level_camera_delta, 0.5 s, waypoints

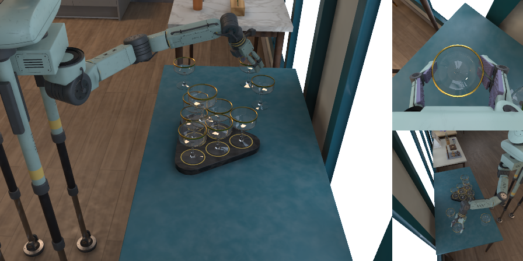R 238 832 1596, 44 83 34, 61 0 -79, 89. Base. Camera 933, 0 60 80, 100 -1 0

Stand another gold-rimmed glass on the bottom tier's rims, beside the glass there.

R434395393501483500496 B500500500
